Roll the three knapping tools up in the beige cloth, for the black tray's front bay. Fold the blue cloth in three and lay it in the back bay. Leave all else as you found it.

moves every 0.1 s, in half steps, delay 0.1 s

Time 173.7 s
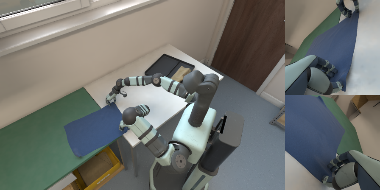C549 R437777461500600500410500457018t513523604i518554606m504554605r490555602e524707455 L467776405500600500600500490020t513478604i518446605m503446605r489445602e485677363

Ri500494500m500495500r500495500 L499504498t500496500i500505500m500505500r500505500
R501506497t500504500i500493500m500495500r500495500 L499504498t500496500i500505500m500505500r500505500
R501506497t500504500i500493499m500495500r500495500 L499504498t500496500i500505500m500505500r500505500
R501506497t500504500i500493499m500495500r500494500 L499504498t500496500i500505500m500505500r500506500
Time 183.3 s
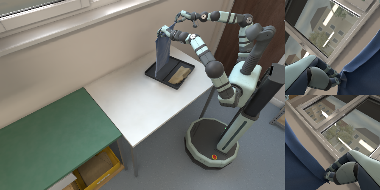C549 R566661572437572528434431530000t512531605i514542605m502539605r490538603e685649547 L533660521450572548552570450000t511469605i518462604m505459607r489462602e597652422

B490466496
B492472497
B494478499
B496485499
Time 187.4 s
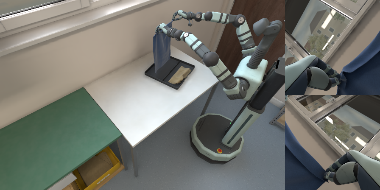C549 R560675603433568531439426529000t512531605i514542605m502539605r490538603e677662564 L525674553448567552548574453000t511469605i518462604m505459607r489462602e597665454

R514558493500500500500 L511558492500500500500
R536554478499500498500 L533556474497500500500
R549548466498500497500 L548550464496500498500e489496456
R553550463498500494500e537494515 L554548462497500495500
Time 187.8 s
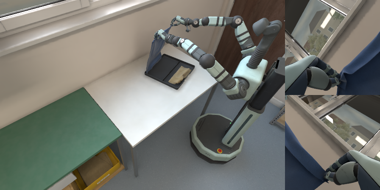C549 R564688601434568531438427529000t512531605i514542605m502539605r490538603e682662567 L529688551448568551548573452000t511469605i518462604m505459607r489462602e595665447

R553552463497500492500 L553550463495500493500
R551552465497500492500 L551552465494500495500
R551550465497500492500 L551552462494500495500
R553550463495500493500 L553550461494500495500
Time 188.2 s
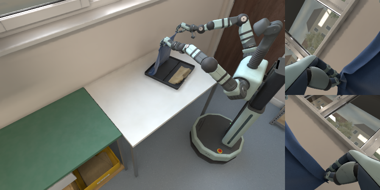C549 R575700593437572530435431531000t512531605i514542605m502539605r490538603e691660569 L540699543451572549551569449000t511469605i518462604m505459607r489462602e595664439

R554550462497500492500 L553550461494500495500
R548550467497500492500 L548550467494500495500
R520550484497500495500 L521550485497500495500
R492552506498500497500 L492552506497500495500
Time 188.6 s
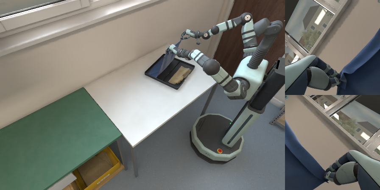C549 R586711585441576528431435532000t512531605i514542605m502539605r490538603e694660571 L551710535454576546554565446000t511469605i518462604m505459607r489462602e595664435

R467554523499500496500 L467556523
R454554532498500497500 L454552532
R450552533 L452550536499500498500
R451550534499498498500 L452550536
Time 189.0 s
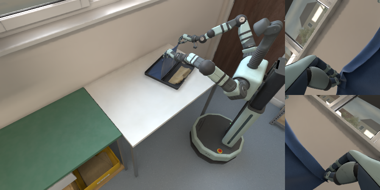C549 R578724591443578527430437533000t512531605i514542605m502539605r490538603e683667573 L543723541455578545555563446000t511469605i518462604m505459607r489462602e590671444

R452550533e445552512 L454550535499502498500e477550548
R451550534499500498500e445556509 L452550533497502500500e479554546
R451550534e442558501 L451550534497500500500
R451550534499500498500e444562497 L451552534499500498500
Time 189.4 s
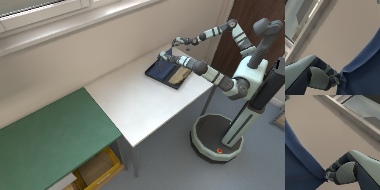C549 R566735599444579526428439533000t512531605i514542605m502539605r490538603e672678574 L532734549457579543556561444000t511469605i518462604m505459607r489462602e586682454

R451550534 L452552533
R451550534499500498500 L452550533499500498500
R451550534 L451550534
R456548531499502498500 L455548534499500498500
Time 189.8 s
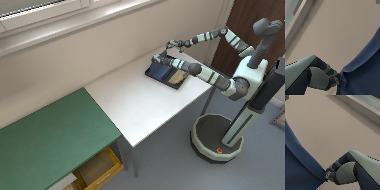C549 R555747607446580525427440534000t512532605i514542605m502539605r490538603e660694572 L520746557458580542557560443000t511469605i518462604m505459607r489462602e585696466

R479542515499502496500 L478542518498500497500
R505530497497500492500 L505530497494498495500
R536516475495500489500 L535516473492498491500
R559508459494500487500 L558506457490500490500
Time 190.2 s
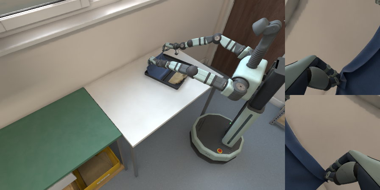C549 R552756609450583523424445535000t512532605i514542605m502539605r490538603e658697571 L517756559461584539559555441000t511469605i518462604m505458607r489462602e586700468

R569506452495500486500 L568506450489500491500
R567510453494500485500 L566510452488500489500
R559518459491500484500 L560518456486500488500
R554524462490500482500e520482508 L554524462485500486500e497484478
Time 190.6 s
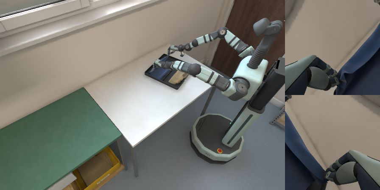C549 R566759599459589519419455538000t512532605i514542605m502539605r490538603e666686574 L531758549468589532563545437000t511469605i518462604m505458607r489462602e585689460

R550530463492500481500e515490507 L551530465487500485500
R545532466493500483500 L546532468488500486500
R531532478494500487500 L531532478489500491500
R513534491495500489500 L513534491490500492500
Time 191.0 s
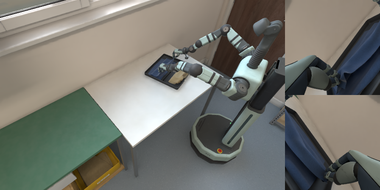C549 R577766591471595514414468540000t512532605i514543605m502539605r490538603e668684575 L542765541477595523567532433000t511469605i518462604m505458607r489462602e584688457

R500536500495500489500 L501536502492500491500
R493532505496500491500 L493530505493500493500
R495518503498500494500 L496518501
L502504499499500498500
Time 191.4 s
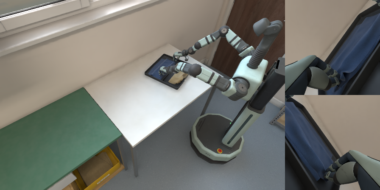C549 R577773592478597511412476541000t512532605i514543605m502539605r490538603e665688574 L542772541482597517569525432000t511469605i518462604m505458607r489462602e584691460

hold
hold
hold
hold
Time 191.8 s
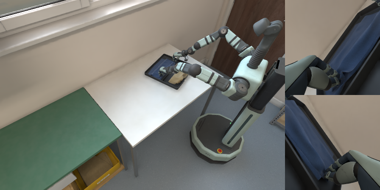C549 R577773591478597511412476541000t512532605i514543605m502539605r490538603e665688574 L542772541483597517569524432000t511469605i518462604m505458607r489462602e584691460

L500498500
R502500499 L498498501
hold
hold
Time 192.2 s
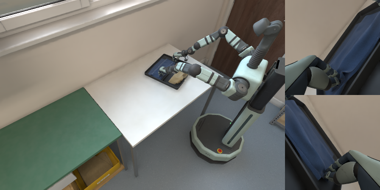C549 R577773591478597510412476541000t512532605i514543605m502539605r490538603e665688574 L541772542483597517569524432000t511469605i518462604m505458607r489462602e584691460

hold
R488476501502500506500 L490478500505500504500
R478456503506500513500 L478456503510500510500
R475448505507500514500 L473448507511500512500
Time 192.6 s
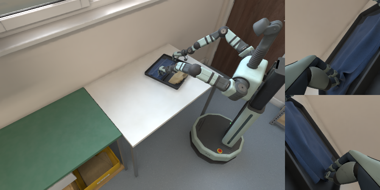C549 R574769592474596512413471541000t512532605i514543605m502539605r490538603e665687574 L539768542480596520568529433000t511469605i518462604m505458607r489462602e584690459

R474448511507500514500 L472450509511500512500
R466450521506500515500 L467450518512500511500
R461452527506500515500 L459452526512500511500
R459452529507500514500 L457452530511500512500
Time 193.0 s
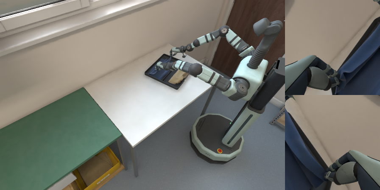C549 R566758597463592517417460539000t512532605i514543605m502539605r490538603e664686572 L531757547472591529565540436000t511469605i518462604m505458607r489462602e585689459

R459452529507500514500 L459452529511500512500
R461456527506500515500 L461456527512500511500
R461462527506500515500 L461462527512500511500
R463470528506500513500 L462470526510500510500
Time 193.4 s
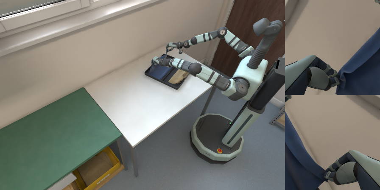C549 R556749604454586521422449537000t512532605i514543605m502539605r490538603e661689571 L521748554464586536561551439000t511469605i518462604m505458607r489462602e586692464

R465474527505500511500 L464476525508500509500
R465476527505500511500 L464476525508500509500
R467478523504500509500 L467476523507500507500
R482486513 L482484513505500504500
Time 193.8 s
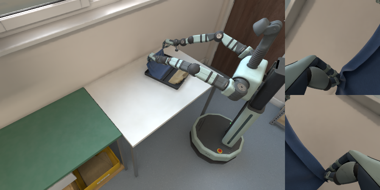C549 R547744610448582524426442534000t512532605i514542605m502539605r490538603e655696568 L512743560459582541558558442000t510469605i518462604m505458607r489462602e587699470

hold
R505496497501500502500 L505498497501500502500
hold
R504498499
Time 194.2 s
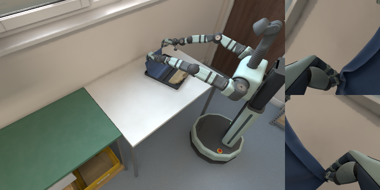C549 R546743610447581525427441534000t512532605i514542605m502539605r490538603e655697568 L511742560458581542557559443000t510469605i518462604m505458607r489462602e587700471

hold
L503498498
L505496497
R505496497 L507496495
